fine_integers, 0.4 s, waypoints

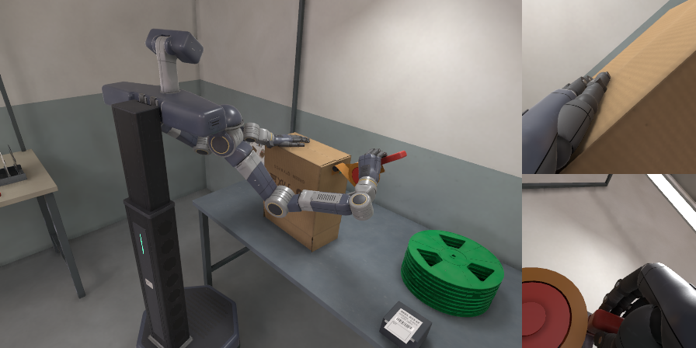R 403 -645 505, 98 -13 -15, 20 49 85, 17, tips 12 28 125, 21 58 124, 4 61 125, -12 62 122, -28 62 110. L 487 -244 383, 39 -23 -89, -77 44 -46, 30, tips 56 -104 75, 26 -143 97, 4 -153 101, -18 -145 97, -40 -122 86. Base. Camera -691 -934 996, 71 52 -46, 60 -80 2
40292,-64499,50518,9694,14815,6603,1688,1227,2765,12479,2112,5830,12432,425,6076,12501,-1222,6158,12161,-2756,6215,10980,48716,-24403,38300,-14240,24655,-6020,2957,5566,-10380,7456,2641,-14327,9686,399,-15346,10143,-1796,-14492,9713,-3993,-12233,8555,0,0,0

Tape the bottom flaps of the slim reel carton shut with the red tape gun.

40719,-63271,53118,8980,15308,5675,152,2327,6065,11180,2013,5031,12132,430,5742,12383,-1166,5481,11915,-2866,5813,10882,48771,-24228,37072,-14403,24841,-5498,2646,5536,-10284,7550,2464,-13806,10228,499,-14945,10644,-1743,-14155,10085,-3964,-12207,8614,3,4,4
